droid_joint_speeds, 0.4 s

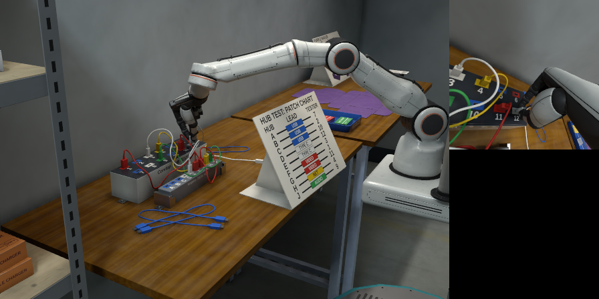R joints -36 49 55 -70 82 47, 759 315 996, 0 -25 -97, 91 -40 11, 0, tips 13 51 175, 24 71 176, 9 64 89, -15 61 80, -31 59 73. Torso joints 507. Base. Camera -192 1623 1560, 49 -80 -36, -85 -53 1

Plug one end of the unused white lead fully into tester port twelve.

[0.00, -0.02, 0.02, 0.00, -0.02, 0.02, 1.00, 0.002, -0.011, 0.007, -0.004, 0.012, 0.009, 0.000, 0.000, 0.000, 0.000, 0.000, 0.000, -0.002, 0.000, -0.004, 0.000, 0.000, 0.000, 0.000]
